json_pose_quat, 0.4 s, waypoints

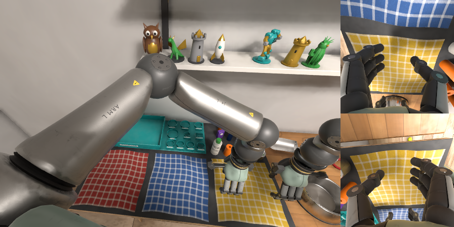R 467 -296 63, -1 0 -100, -98 -21 1, 53, tips 0 -36 145, 23 35 146, 0 35 146, -23 35 146. L 429 -114 61, 0 1 -100, 98 20 0, 54, tips 0 37 145, 23 -35 147, 0 -35 147, -23 -35 147. Base. Camera 134 23 651, 69 22 -69, 31 -95 0
{"right": {"position": [0.467, -0.296, 0.063], "rotation": [0.001, 0.779, -0.627, -0.004], "gripper": 0.053, "thumb": [0.000, -0.036, 0.145], "index": [0.023, 0.035, 0.146], "middle": [0.000, 0.035, 0.146], "ring": [-0.023, 0.035, 0.146]}, "left": {"position": [0.429, -0.114, 0.061], "rotation": [0.001, -0.632, -0.775, -0.004], "gripper": 0.054, "thumb": [0.000, 0.037, 0.145], "index": [0.023, -0.035, 0.147], "middle": [0.000, -0.035, 0.147], "ring": [-0.023, -0.035, 0.147]}, "base": [0.000, 0.000, 0.000]}

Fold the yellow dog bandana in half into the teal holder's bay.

{"right": {"position": [0.467, -0.296, 0.034], "rotation": [-0.002, 0.776, -0.630, -0.003], "gripper": 0.054, "thumb": [0.000, -0.037, 0.145]}, "left": {"position": [0.425, -0.116, 0.033], "rotation": [0.000, -0.632, -0.775, -0.003], "gripper": 0.055}}
